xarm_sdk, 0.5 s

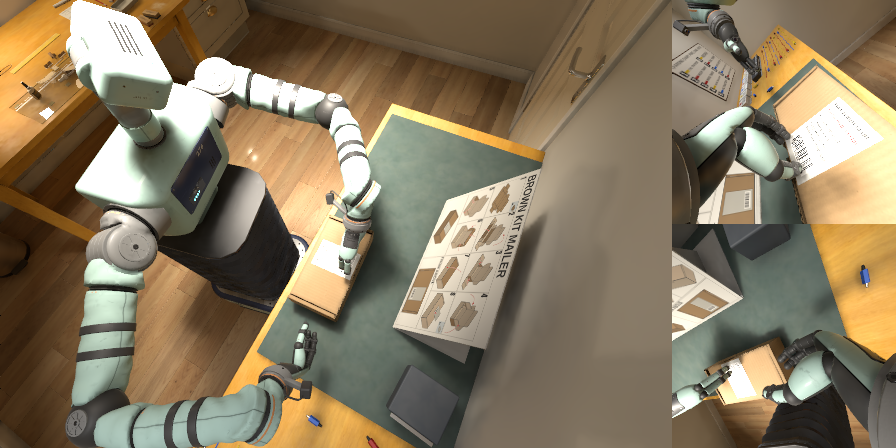R 473 -283 1021, -6 97 -22, 21 -21 -95, 38, tips 13 14 105, 18 65 105, 3 65 106. L 504 -78 953, 0 0 -100, -3 100 0, 35, tips 10 -17 104, 17 -63 105, 4 -65 105. Base. Camera 600 -324 1734, -18 38 -91, 96 28 -7
right.set_servo_cartesian([473.2, -283.4, 1021.0, -103.2, -11.3, 5.9])
right.set_gripper_position(398)
right.move_thumb(12.6, 14.4, 104.9)
right.move_index(17.6, 64.9, 105.4)
right.move_middle(3.0, 64.6, 105.8)
left.set_servo_cartesian([503.7, -77.6, 952.7, 180.0, 0.1, -178.5])
left.set_gripper_position(365)
left.move_thumb(9.9, -16.6, 104.2)
left.move_index(17.4, -62.8, 105.2)
left.move_middle(3.6, -64.9, 105.1)
base.move(0.0, 0.0, 0.0)

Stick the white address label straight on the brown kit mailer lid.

right.set_servo_cartesian([446.0, -314.9, 1031.6, -103.2, -11.3, 6.1])
right.set_gripper_position(475)
right.move_thumb(12.6, 10.3, 104.8)
right.move_index(17.6, 68.3, 105.3)
right.move_middle(3.0, 67.7, 105.7)
left.set_servo_cartesian([491.6, 18.9, 987.1, 180.1, 0.1, -178.6])
left.set_gripper_position(631)
left.move_thumb(12.5, -3.3, 104.1)
left.move_index(17.3, -75.4, 105.1)
left.move_middle(3.7, -75.8, 105.4)
base.move(-0.2, -0.1, 0.0)
